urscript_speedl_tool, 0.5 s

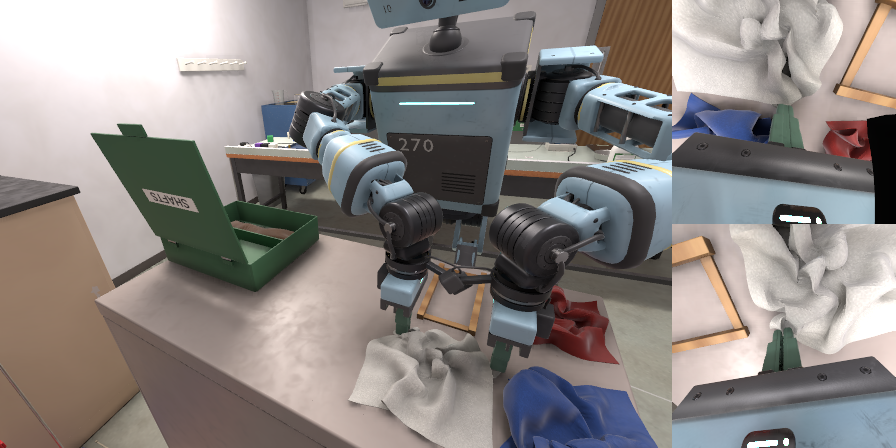R 99 406 408, -1 100 -1, -49 -1 -87, 2. L 225 398 323, -1 100 -1, 49 1 87, 0. Base. Camera 420, -2 44 90, 100 5 0

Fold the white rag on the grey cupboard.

speedl(in_tool([0.000, 0.000, 0.000, 0.00, 0.00, 0.00]), a=5) # right
rq_move(249) # right
speedl(in_tool([0.000, 0.000, 0.012, -0.03, 0.00, 0.00]), a=5) # left
rq_move(255) # left
set_base([0.000, 0.000, 0.000])
